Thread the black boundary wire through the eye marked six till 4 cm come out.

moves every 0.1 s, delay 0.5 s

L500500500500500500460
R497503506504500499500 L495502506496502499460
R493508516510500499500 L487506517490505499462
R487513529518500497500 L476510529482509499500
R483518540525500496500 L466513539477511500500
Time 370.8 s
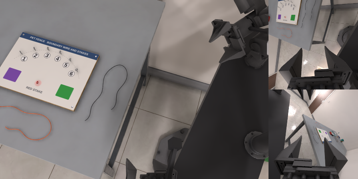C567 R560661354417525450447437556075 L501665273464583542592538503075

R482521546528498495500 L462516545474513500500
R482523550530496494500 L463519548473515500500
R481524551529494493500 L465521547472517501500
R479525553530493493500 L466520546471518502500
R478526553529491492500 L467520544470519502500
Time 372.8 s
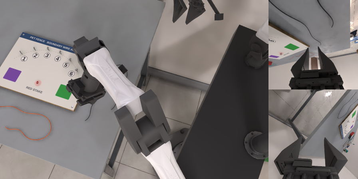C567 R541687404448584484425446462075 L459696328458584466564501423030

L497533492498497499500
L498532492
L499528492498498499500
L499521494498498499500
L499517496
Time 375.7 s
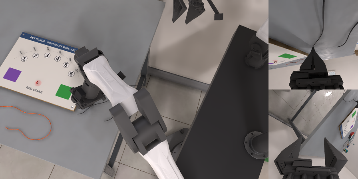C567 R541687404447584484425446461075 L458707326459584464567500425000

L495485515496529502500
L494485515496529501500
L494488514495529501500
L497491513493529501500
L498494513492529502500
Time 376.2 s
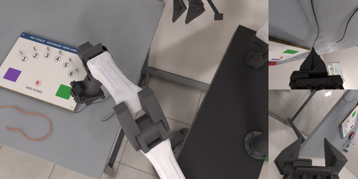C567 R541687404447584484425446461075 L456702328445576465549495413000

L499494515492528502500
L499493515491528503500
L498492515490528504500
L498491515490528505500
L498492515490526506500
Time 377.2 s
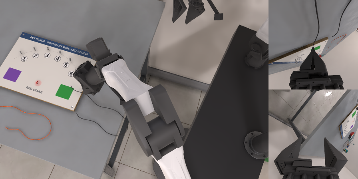C567 R541687404447584484425446461075 L452701339428569504461464415000

L500512511495504497500
L501513507496502497500
L503512504497502497500
hold
hold
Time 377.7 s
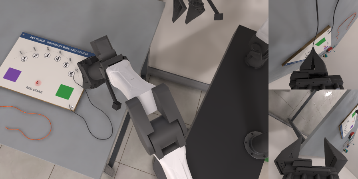C567 R541687404447584484425446461075 L451700344427567513444452433000

L502505502
hold
hold
hold
hold
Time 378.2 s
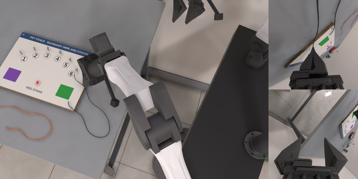C567 R541687404447584484425446461075 L451702346429569512441451436000

hold
hold
hold
hold
hold
hold
hold
hold
hold
hold
hold
hold
hold
hold
hold
hold
hold
hold
hold
hold
hold
hold
hold
hold
hold
hold
hold
hold
hold
hold
hold
hold
hold
hold
R496500505
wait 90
L503506501499499496500
L503507501500497494500
L505507504501497493500
L505508504501498492500
L504508504500498493500
L503507503500498494500
L502507501500498495500
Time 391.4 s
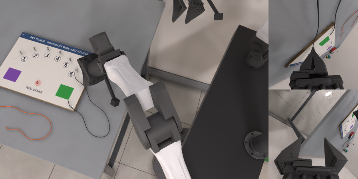C567 R541687404447584484426446461075 L451702346430571511441453434000

L501506500
L500506500
hold
hold
L497507499499500498500
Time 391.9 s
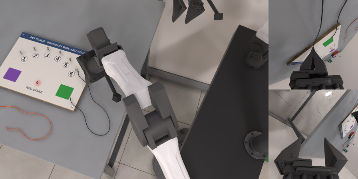C567 R541687404447584484426446461075 L453703348437577511439459432000

L495507499
L494507499498500499500
L495507499
L496507499
L496506497499500499500
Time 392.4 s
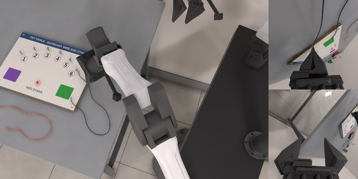C567 R541687404447584484426446461075 L453703349437577511439460432000

L497505497
hold
hold
L501505502
L503504506499500500500
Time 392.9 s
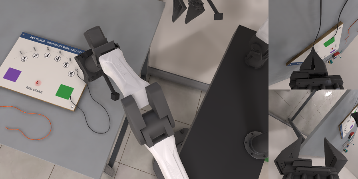C567 R541687404447584484426446461075 L451703349437577510439460432000

L501503507
L502504508
L503505507
L503504508
hold
hold
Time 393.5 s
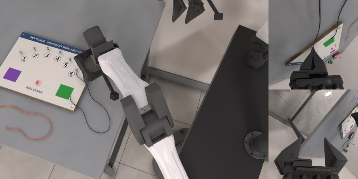C567 R541687404447584484426446461075 L451703350437577510439460432000

hold
L501495504502500501500
L503490503
L503489501
L503489501
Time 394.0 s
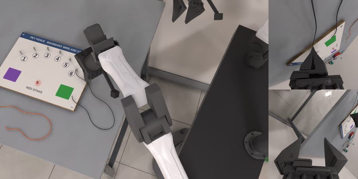C567 R541687404447584484426446461075 L452704352438578509438459433000

L502487503503500502500
hold
L500487504
L500489504503499502500
hold
hold
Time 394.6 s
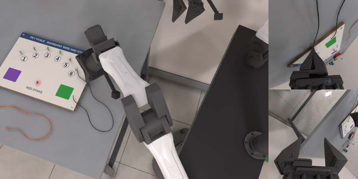C567 R541687404447584484426446461075 L453704350439579508438458434000

L496485503
L493481502503500501500
L494480503
L494482501
hold
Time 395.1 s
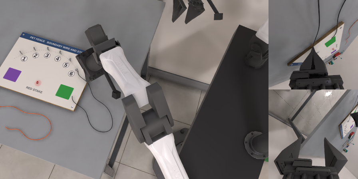C567 R541687404447584484426446461075 L453704351438578509438459433000

hold
hold
L495485501
hold
hold
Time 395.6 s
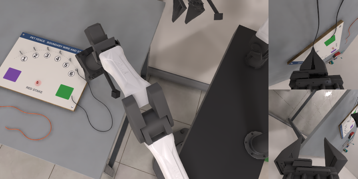C567 R541687404447584484426446461075 L452702351438578509438459433000

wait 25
L497489500502500501500
L497492498501500501500
L498494497501500500500
L498494498
L497493499501499500500
L497493499
L497493500501500501500
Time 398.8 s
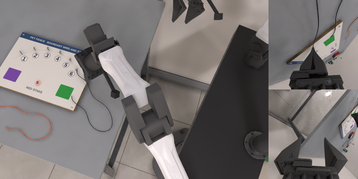C567 R541687404447583484426446461075 L452702350438578509438459433000

L497494500
hold
L497495499501499500500
hold
hold
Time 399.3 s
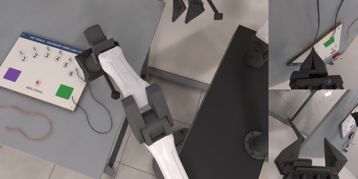C567 R541687404447583484426446461075 L452703349439579508438459433000

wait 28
L496494502502500501500
L495495504503500502500
L495496505504499502500
L495497504
L495497503503499501500
L495497504503500502500
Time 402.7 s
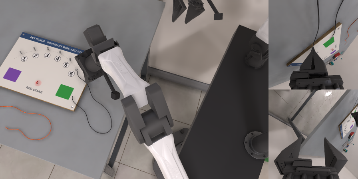C567 R541687404447583484426446461075 L452703349439579508438459433000

hold
L496499501
L497498500
hold
hold
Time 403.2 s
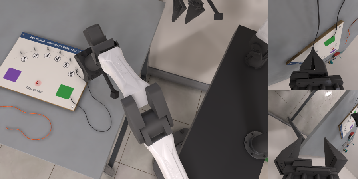C567 R541687404447583484426446461075 L451702351437577511439460432000

L499504503500501501500
L501509507500502502500
L497510508501502504500
L495510509501502504500
L494511506500502504500
L492511505500501504500
L491508506501501504500
L492507507501502504500
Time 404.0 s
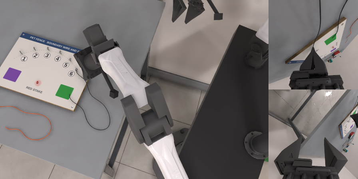C567 R541687404447583484426446461075 L450703354435575514439460431000

L492504507502502504500
L491505506502501505500
L493507503500501503500
L495508500499501502500
hold
